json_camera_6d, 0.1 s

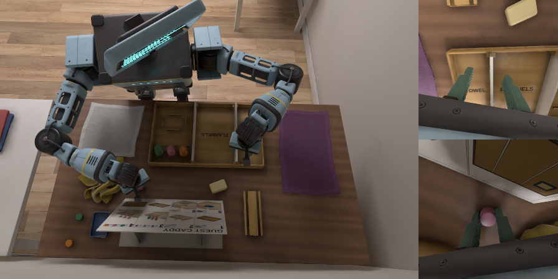R -301 207 1145, -2 39 92, -83 51 -23, 26. L 131 51 1061, -2 39 92, -96 -26 9, 52. Base. Camera 1157, 1 -39 -92
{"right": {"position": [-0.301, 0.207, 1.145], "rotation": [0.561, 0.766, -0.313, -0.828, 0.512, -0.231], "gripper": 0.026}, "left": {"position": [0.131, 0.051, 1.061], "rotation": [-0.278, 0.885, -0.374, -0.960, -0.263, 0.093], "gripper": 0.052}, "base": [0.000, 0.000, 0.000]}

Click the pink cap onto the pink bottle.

{"right": {"position": [-0.301, 0.197, 1.126], "rotation": [0.561, 0.766, -0.313, -0.828, 0.512, -0.231], "gripper": 0.001}, "left": {"position": [0.131, 0.051, 1.061], "rotation": [-0.278, 0.885, -0.374, -0.960, -0.263, 0.093], "gripper": 0.052}, "base": [0.000, 0.000, 0.000]}
